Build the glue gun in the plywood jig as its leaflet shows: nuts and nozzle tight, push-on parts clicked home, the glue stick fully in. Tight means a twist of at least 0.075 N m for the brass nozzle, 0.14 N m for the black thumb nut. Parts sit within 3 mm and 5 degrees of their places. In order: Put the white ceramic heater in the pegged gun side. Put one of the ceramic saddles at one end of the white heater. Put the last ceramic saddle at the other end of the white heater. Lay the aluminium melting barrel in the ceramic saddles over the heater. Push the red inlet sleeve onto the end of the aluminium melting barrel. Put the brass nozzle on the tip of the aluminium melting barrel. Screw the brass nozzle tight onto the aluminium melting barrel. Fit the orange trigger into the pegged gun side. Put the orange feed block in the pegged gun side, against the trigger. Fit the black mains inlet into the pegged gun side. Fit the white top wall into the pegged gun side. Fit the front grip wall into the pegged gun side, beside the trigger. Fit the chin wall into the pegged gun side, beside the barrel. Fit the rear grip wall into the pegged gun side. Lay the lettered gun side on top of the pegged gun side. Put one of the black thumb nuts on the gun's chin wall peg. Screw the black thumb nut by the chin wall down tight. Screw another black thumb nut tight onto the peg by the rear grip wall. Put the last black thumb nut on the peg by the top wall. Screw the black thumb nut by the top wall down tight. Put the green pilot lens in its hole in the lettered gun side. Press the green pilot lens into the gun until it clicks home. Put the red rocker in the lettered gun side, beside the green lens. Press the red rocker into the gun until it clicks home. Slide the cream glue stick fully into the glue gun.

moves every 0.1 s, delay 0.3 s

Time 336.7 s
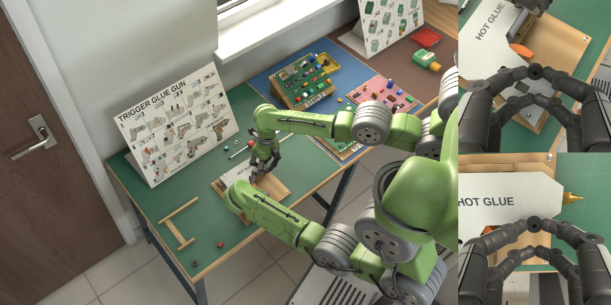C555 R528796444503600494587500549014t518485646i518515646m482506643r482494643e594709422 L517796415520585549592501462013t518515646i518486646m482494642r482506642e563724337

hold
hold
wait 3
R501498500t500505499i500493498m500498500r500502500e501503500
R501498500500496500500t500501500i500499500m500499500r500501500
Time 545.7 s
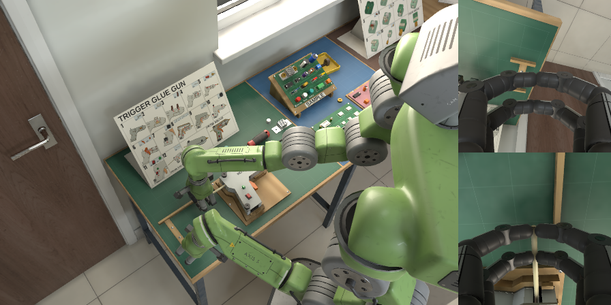C555 R473806415500600500439500580001t518491630i518508630m482509631r482491631e546719408 L469780362473594521439500420000t519508628i518495628m482493629r482505628e554730313

Lt500489494i500515490m500515490r500484490
Lt500489493i500516489m500516489r500484489
R502499501 Lt499494497i500509495m500510494r500490494
R504499502 Lt499499500i500503499m500503499r500497499
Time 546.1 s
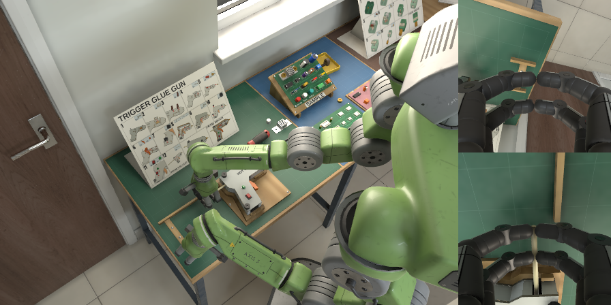C555 R476806418500600501439500580001t518491630i518508630m482509631r482491631e549720409 L469780362473594521439500420000t519508628i518496628m482494628r482506628e554730313

R505499503 Lt500503502i500498502m500498502r500502502
R505499503 Li500498501m500498501
R505499503
R505500503 Lt500497498i500504497m500504497r500496497
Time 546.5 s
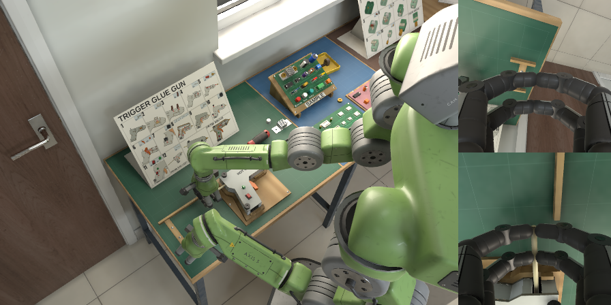C555 R477806419500600501439500580001t518491630i518508630m482509631r482491631e550721409 L469780362473594521439500420000t518508629i518495629m482493629r482506628e554730313

R506500504 Lt500491494i500512492m500512492r500489492
R506500504 Lt500488492i500517488m500517488r500484488
R506499503 Lt500492495i500512492m500513492r500487492
R506499503 Lt500496498i500506496m500507496r500493496
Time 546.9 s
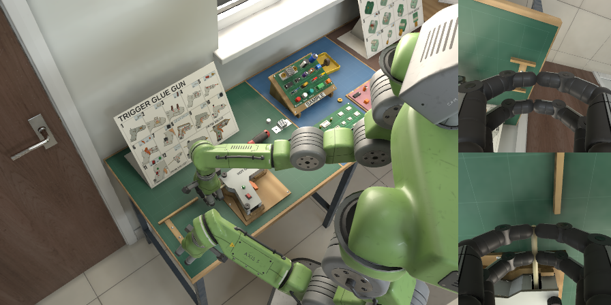C555 R478806420500600501439499580001t518491630i518508630m482509631r482491631e551721409 L469780362473594521439500420000t519508629i518495628m482493628r482506628e554730313

R506500504 Lt500501501i500500501m500501500r500499500
R505500504 Lt500503501i500498501m500499501r500501501
R505500503 Li500498501
R505499503
